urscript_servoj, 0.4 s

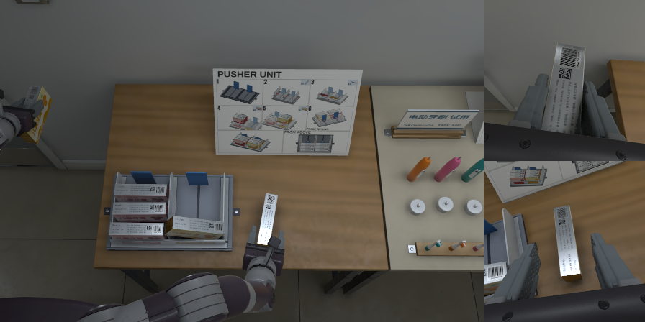R joints 66 8 65 88 104 45 24, 359 -485 998, 78 -8 -62, -11 -99 -1, 62. L joints 5 28 67 37 128 8 46, 691 212 1009, 79 -5 -60, -7 -100 -1, 39. Torso joints 789. Base. Camera 47 -440 2254, 38 3 -92, 7 -100 0
servoj([1.1558, 0.1418, 1.1371, 1.5380, 1.8188, 0.7857, 0.4166]) # right
rq_move(88) # right
servoj([0.0788, 0.4953, 1.1652, 0.6532, 2.2335, 0.1464, 0.8076]) # left
rq_move(149) # left
set_torso([0.789])
set_base([0.000, 0.000, 0.0000])

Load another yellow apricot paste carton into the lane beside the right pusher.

servoj([1.1545, 0.1417, 1.1370, 1.5379, 1.8196, 0.7846, 0.4169]) # right
servoj([-0.0049, 0.2791, 1.1378, 0.9649, 2.0889, 0.2669, 0.8455]) # left
rq_move(161) # left
set_base([0.000, 0.000, 0.0001])
